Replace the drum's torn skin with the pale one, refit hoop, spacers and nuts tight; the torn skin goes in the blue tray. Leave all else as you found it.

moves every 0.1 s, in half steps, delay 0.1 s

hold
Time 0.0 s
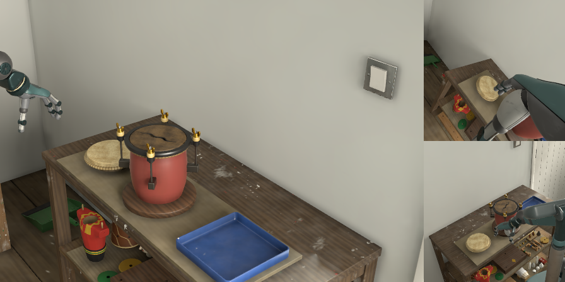C528 R381696641499600500562500579096t515488623i523605624m506606625e316616550

hold
Ri501500500
Ri502500500m501500500
Rm502500500
Rm502500500
hold
Ri501500500
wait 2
R500494500
R500480500e500482500
R500464500e500464500
R500452500e500456500
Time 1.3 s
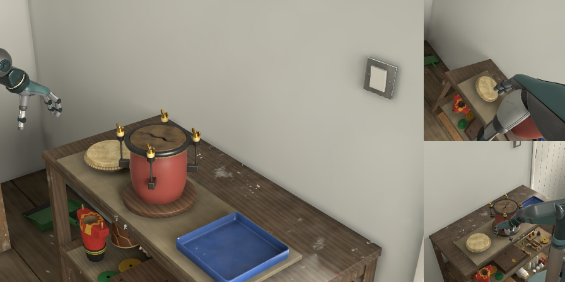C528 R381693641499600500562500579096t515488623i524605624m506606625e316615549

R500450500e499458498
R500454500e499458498
R500462500e501458502
R500476500e502462504
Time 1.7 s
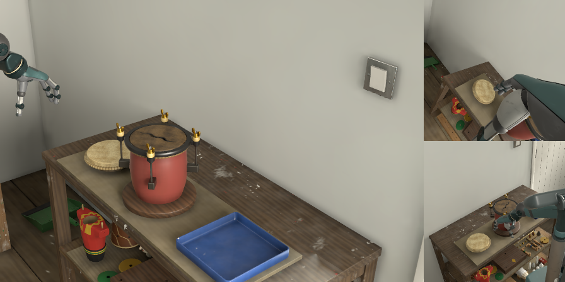C528 R381683641499600500562500579096t515488623i524605624m506606625e315606549

hold
hold
hold
hold
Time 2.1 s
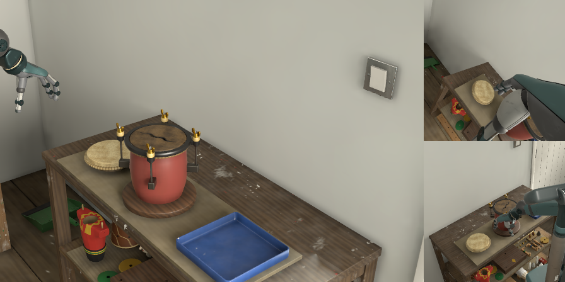C528 R381681641499600500562500579096t515488623i524605624m506606625e316601550

hold
R527498486498508501500
R555494472496518502500
R577492458497524504500
R590492447496528502500
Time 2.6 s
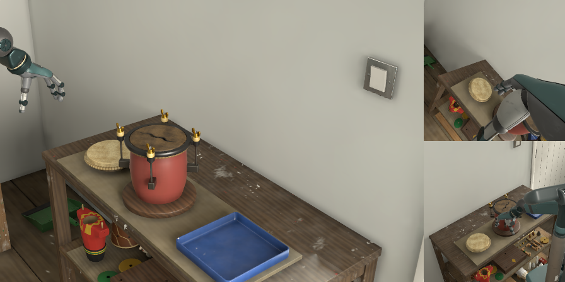C528 R387680639498600499567502575096t515488623i524605624m506606625e316601551

R598492432495532503500
R603490420496534505500
R604490409496534505500
R599492400496534505500
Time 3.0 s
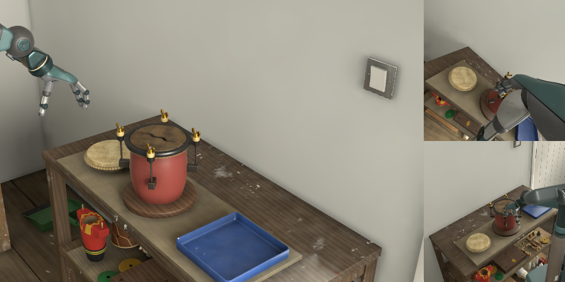C528 R406679626495600498582506557096t515488623i524605624m506606625e319600558

R589492396496532505500
R575494397496530505500
R562494406497526504500
R549496419496522502500
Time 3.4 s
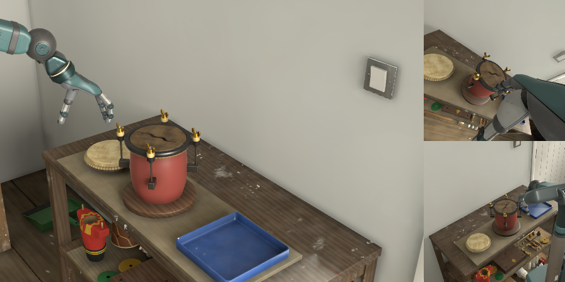C528 R424677606490599497593511536096t515488623i524605624m506606625e324599562

R529498447498512501500
hold
R502498490
hold
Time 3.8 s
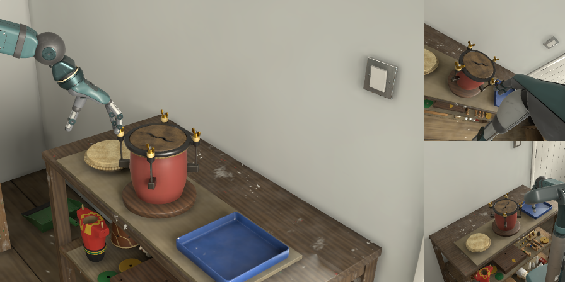C528 R430676596488599497596513526096t515488623i524605624m506606625e327599563

hold
hold
R502500499
hold
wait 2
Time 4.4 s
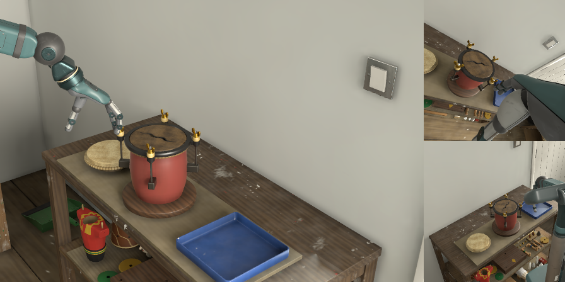C528 R430676595488599497596512526096t515488623i524605624m506606625e327599563

B500500497
B500500487
B500500471
R501500497 B500500457
B500500445
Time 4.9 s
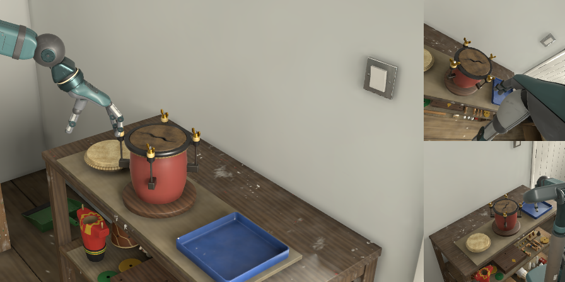C528 R431676590488599497597512522096t515488623i524605624m506606625e327599563

B500500436
R501500497 B500500430
B500500427
B500500428
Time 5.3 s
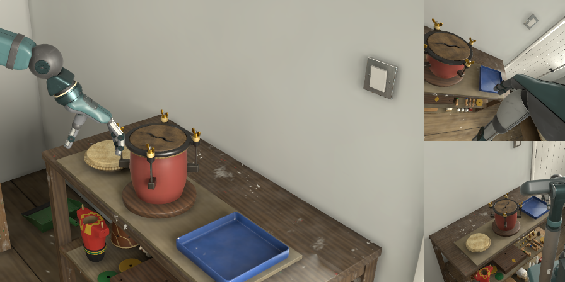C528 R435676567488599499599512504096t515488623i524605624m506606625e328599560

R500500500500500500500 B500500432
B500500438
B500500447
B500500460
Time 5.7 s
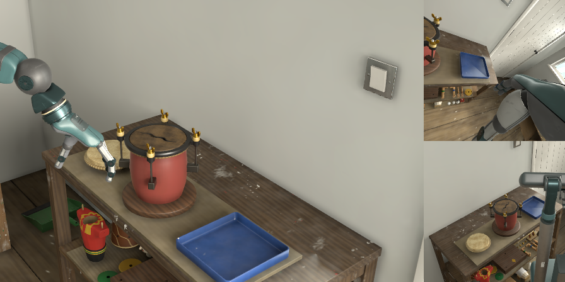C528 R434676542488599502598513484096t515488623i524605624m506606625e328599556

B500500474
R499498503 B501500489
B507500498
R501500502 B520500501
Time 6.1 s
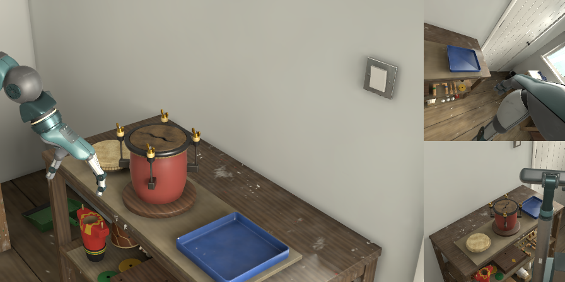C528 R433676531488599503596512475096t515488623i524605624m506606625e327599555

B534500501
B547500500
B555500500
B558500500
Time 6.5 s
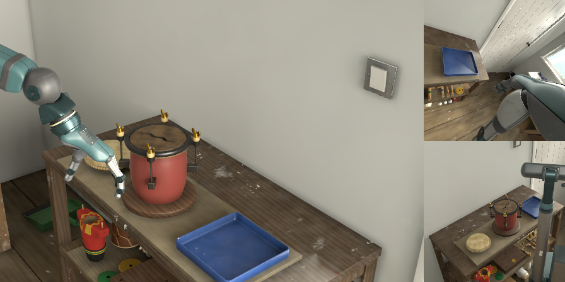C528 R446676529488599503596512475096t515488623i524605624m506606625e340599552

B556500500
B549500500
B539500500
B526500499
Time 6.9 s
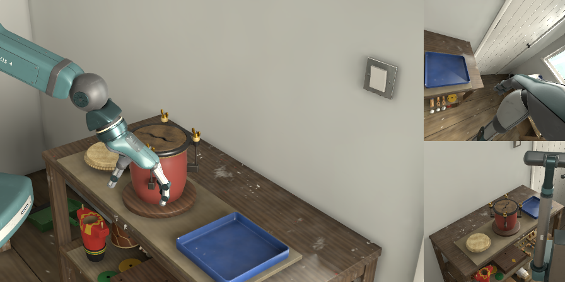C528 R467676524488599503596513475096t515488623i524605624m506606625e363599547

B511500500
R496498500 B502500505
B499500515
B500500526
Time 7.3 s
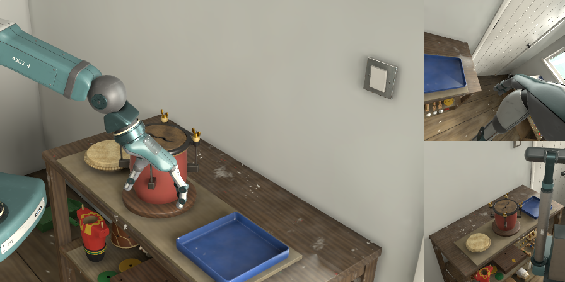C528 R476676523488599503596513476096t515488623i524605624m506606625e370599546

B500500536
R501500502 B500500545
B500500554
B500500561
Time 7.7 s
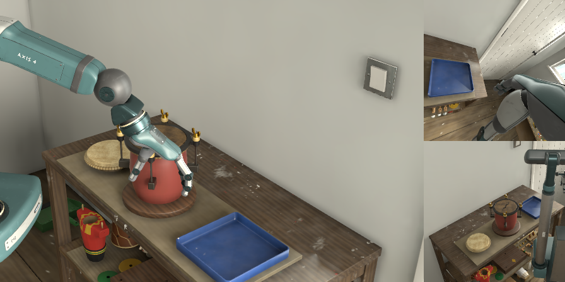C528 R478676535488599502598513486096t515488623i524605624m506606625e370599547

R500500500 B500500568
B500500572
R498500501 B500500577
B500500579
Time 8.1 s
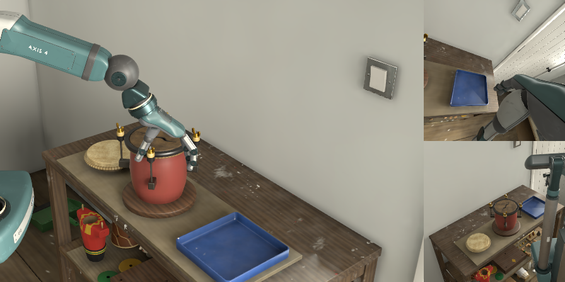C528 R478676560488599499599513506096t515488623i524605624m506606625e371599550

B500500581
B500500580
B500500578
B500500575
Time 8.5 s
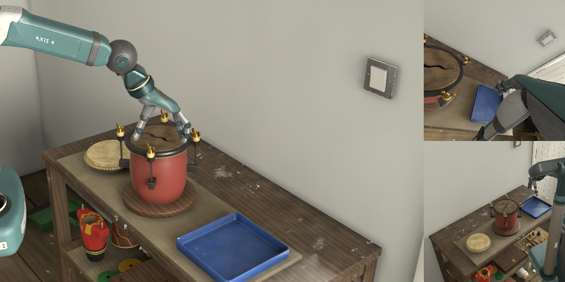C528 R473676586488599497596513526096t515488623i524605624m506606625e370599554

B500500570
B500500564
B500500558
B500500550
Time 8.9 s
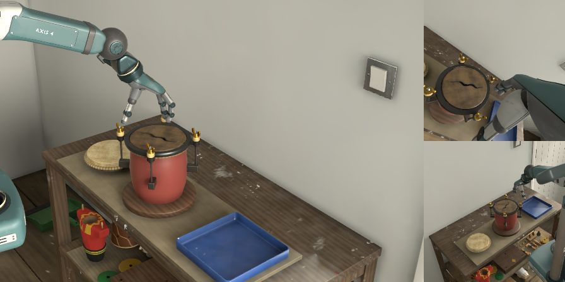C528 R460676613489599494586513549096t515488623i524605624m506606625e368599557

B500500540
B500500530
B500500520
R502498499 B500500510
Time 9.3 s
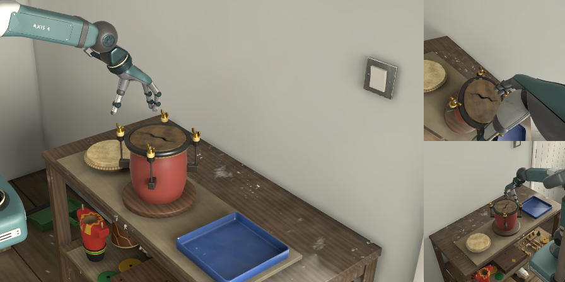C528 R451676626490599492580513559096t515488623i524605624m506606625e367599559

hold
hold
R500500500 B500500500
R500502500
Re504488503
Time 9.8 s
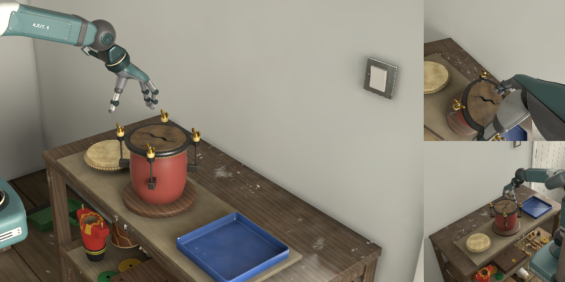C528 R450676628490599492579512561096t515488623i524605624m506606625e367599559

Re505476504
Re507470505
Re507470505
Re507470505
Re507470505
Re507470505
Re507470505
Re507470505
Re507470505
Re507470505
Re507470505
Re507470505
Re507470505
Re507470505
Re507470505
Re507470505
Re507470505
Re507470505
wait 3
R500490500e500490500
R500476500e500476500
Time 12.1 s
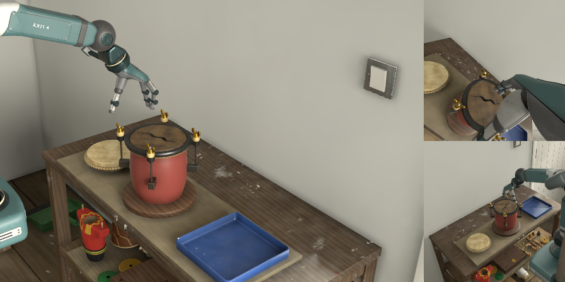C528 R450676628490599492579512561096t515488623i524605624m506606625e367599559

R500466500e500464500
R500466500e500464500
R500478500e500476500
R500492500
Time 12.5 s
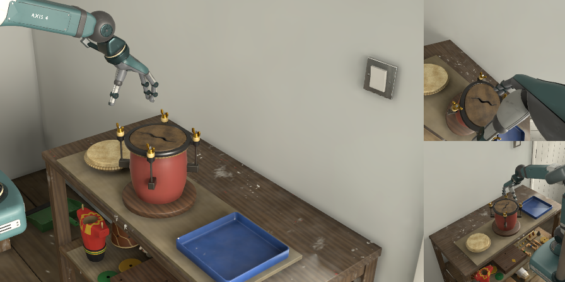C528 R450670628490599492579512561096t515488623i524605624m506606625e367593559

hold
hold
hold
R502500481498512510500
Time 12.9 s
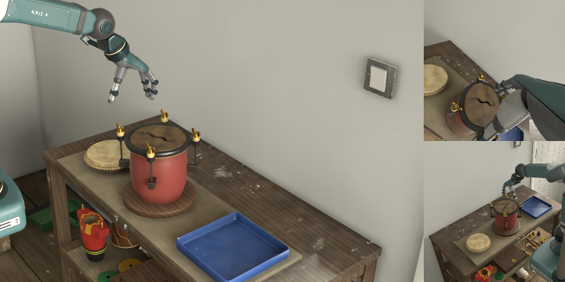C528 R450669628490599492579513561096t515488623i524605624m506606625e367592559

R503504458494528523500
R506508436490544534500
R510510423490556541500
R515512416487562545500
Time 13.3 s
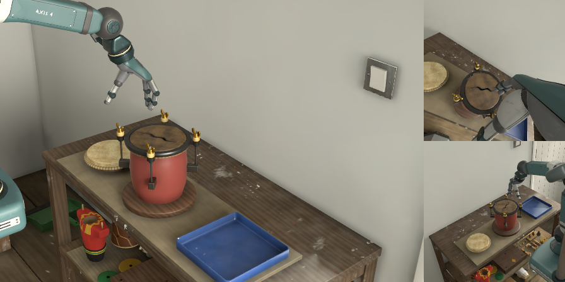C528 R450670618470595493587531539096t515488623i524605624m506606625e369592560

R519510418486562543500
R518510430487554536500
R516508447489540526500
R508504471494520514500
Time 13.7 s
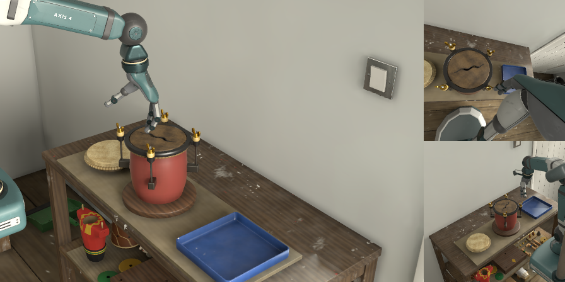C528 R452671605445584502584555501096t515488623i524605624m506606625e377593564

R503502492498506505500
hold
R500500500
R500502500500504500500
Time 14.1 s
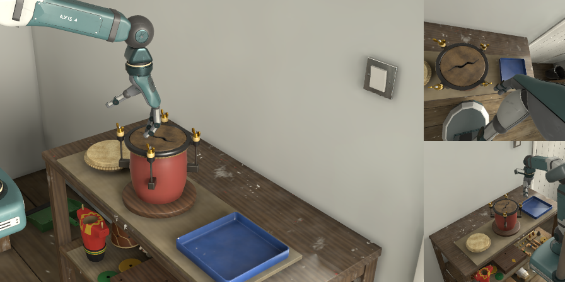C528 R452672601440580506580560492096t515488623i524605624m506606625e380593564

R501506506500524500500
R501510515500550500500
R503516523500572500500
R505520527500588500500
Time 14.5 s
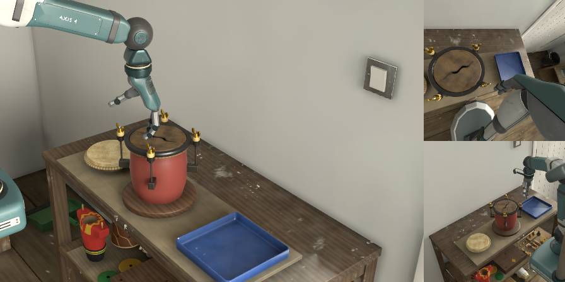C528 R453673603442580517577560478096t515488623i524605624m506606625e380593564

R509522527500594500500
R513522525500592500500
R514518520500582500500
R514514513500564500500
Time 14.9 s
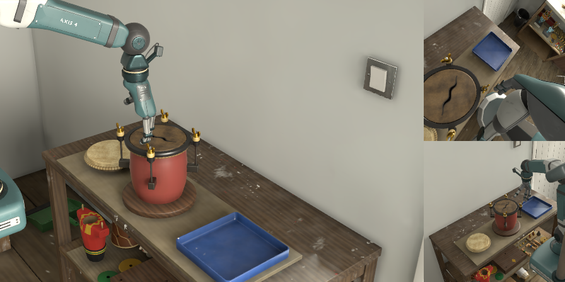C528 R456678611469580552541560431096t515488623i524605624m506606625e380593565

R508508507500536500500
hold
hold
hold
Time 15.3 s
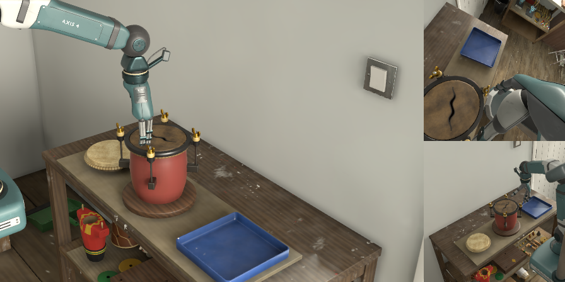C528 R458680612481580557524560424096t515488623i524605624m506606625e381593566

hold
R499512503
R500526504
R500532504
R499530503500492500500
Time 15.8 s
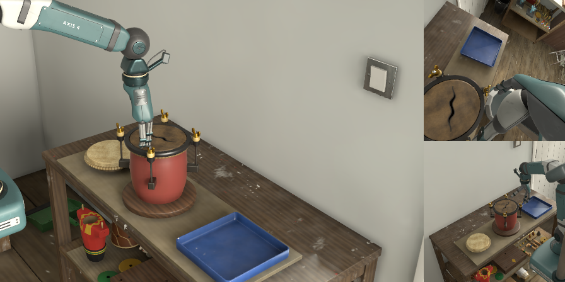C528 R458682613481580557524560424096t515488623i524605624m506606625e382594567

R500518496502452499500
R499506489500410500500
R499500485500390500500
R501500484502386499500
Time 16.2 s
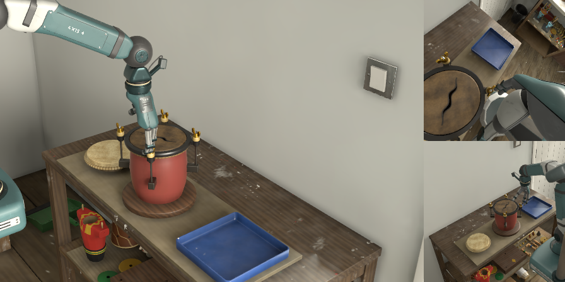C528 R457686612468580551542560432096t515488623i524605624m506606625e385594568

R504500482502386499500
R507500483500386500500i502500500
R508500485500386500500
R511500486500386500500i503500500
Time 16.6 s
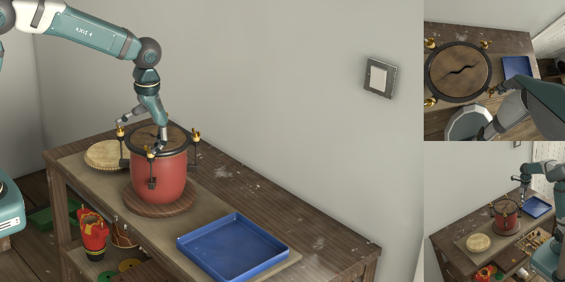C528 R457686606440580504580560495096t515488623i522606624m506606625e389596569

R512500489500384500500
R514500493500384500500
R516500496500384500500
R518500500500386500500i504500500
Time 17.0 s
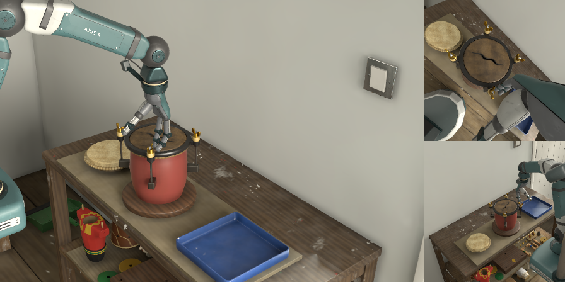C528 R460686601453580462562560551096t515488623i523606624m506606625e393597570

R518500504500386500500
R514500506500384500500
R513500509498384501500i503499500
R513500512498386501500i502499500
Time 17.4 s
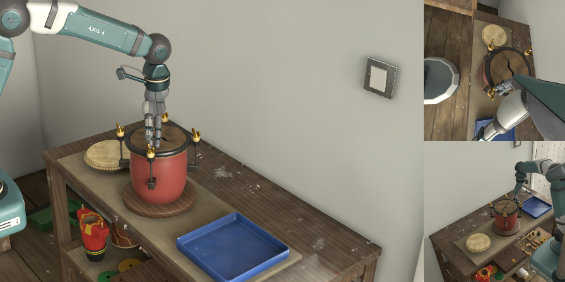C528 R466686601505580440494560580096t515488623i524606624m506606625e394598572

R510500515498384501500
R505498515498386501500i501498501
R502498517500386500500i501496501
R500500518500386500500i501495501
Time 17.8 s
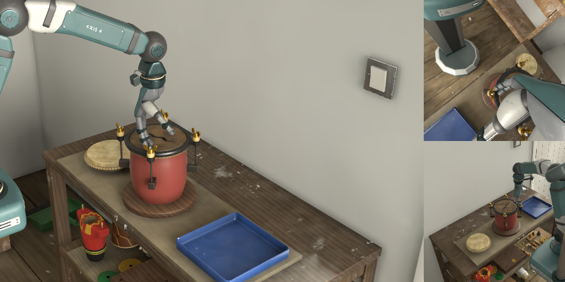C528 R470686605548580464436560548096t515488623i525605624m506606625e392597573

R497500517500386500500i501494501
R497498515500392500500i500494502
R497498508500432500500i500492503
Ri500490503
